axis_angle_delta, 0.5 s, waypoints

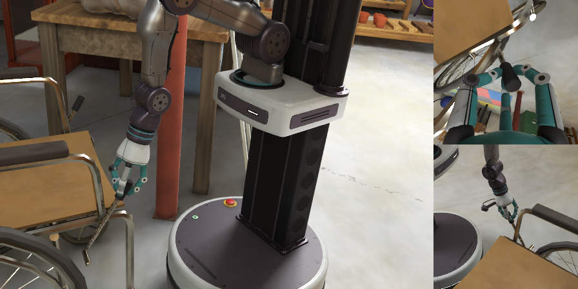R 447 -5 584, 34 -1 -94, -31 94 -12, 14, tips 0 -12 121, 17 10 122, -9 5 122. Camera 857 787 1174, -58 -67 -46, -78 62 9

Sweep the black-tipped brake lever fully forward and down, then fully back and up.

position: 0.2 -0.2 0.6; rotation: -0.04 0.98 -0.20 2.2; gripper: 0.0; thumb: 0.0 0.3 -0.2; index: -0.5 -0.3 -0.2; middle: 0.4 -0.2 -0.2
